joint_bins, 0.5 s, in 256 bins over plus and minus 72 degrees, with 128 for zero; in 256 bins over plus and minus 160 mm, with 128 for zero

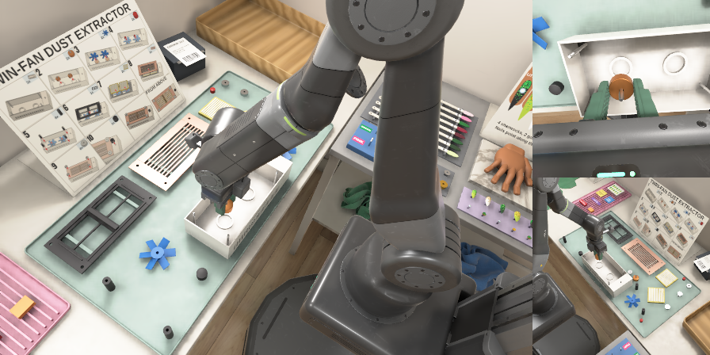R joints -15 35 113 0 33 15, 419 32 98, 0 0 -100, 0 -100 0, 30. Torso joints 470. Base. Camera 205 380 790, 21 -54 -82, -85 -51 12

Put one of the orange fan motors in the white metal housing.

128 145 129 128 110 128 37 128 128 128 128
